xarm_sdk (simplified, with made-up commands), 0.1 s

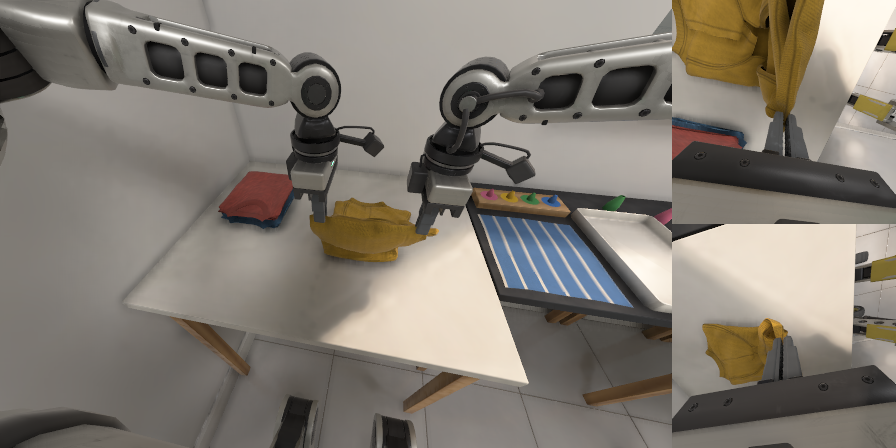R 421 -90 159, 0 0 -100, -100 1 0, 2. L 423 95 158, 0 0 -100, -100 1 0, 5. Base. Camera 118 14 438, 70 12 -70, 17 -99 0
right.set_servo_cartesian([420.8, -90.4, 158.5, -179.7, 0.2, -90.7])
right.set_gripper_position(16)
left.set_servo_cartesian([422.6, 95.1, 157.9, -179.9, -0.1, -90.5])
left.set_gripper_position(40)
base.move(0.0, 0.0, 0.0)

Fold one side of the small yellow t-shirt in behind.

right.set_servo_cartesian([422.7, -90.5, 157.5, -179.9, 0.2, -90.7])
right.set_gripper_position(0)
left.set_servo_cartesian([424.8, 95.4, 156.7, -180.1, -0.1, -90.4])
left.set_gripper_position(52)
base.move(-5.8, 0.0, 0.0)
